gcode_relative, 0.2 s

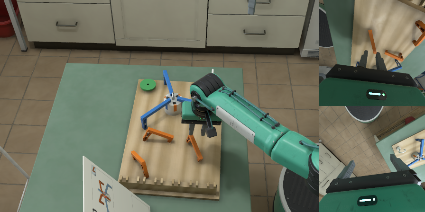R 497 20 1118, 0 0 -100, 0 100 0, 110. L 517 479 944, 16 -12 -98, 90 42 9, 25. Camera 193 1358 2032, 31 -62 -72, -90 -42 -3

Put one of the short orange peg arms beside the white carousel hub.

T1 G91 G1 X-0.4 Y0.2 Z0.2
T2 G91 G1 X-10.0 Y18.6 Z-14.7 A-3.1 B2.6 C15.6 S24.9
